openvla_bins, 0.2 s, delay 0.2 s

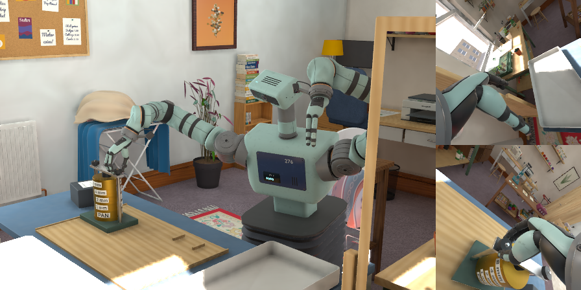R -343 87 1809, 1 97 25, -85 13 -51, 21, tips 10 24 104, 17 57 105, 4 57 105. L 260 -19 1442, 0 97 24, 28 -23 93, 81, tips 13 10 103, 18 -89 104, 3 -90 105. Base. Camera 1557, 1 -97 -24

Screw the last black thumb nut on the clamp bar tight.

128 127 128 128 132 129 18 128 128 128 128 128 128 128 128 128 128 128 128 128 128 128 255 128 128 128 128 128 128 128 128 128 128 128 128
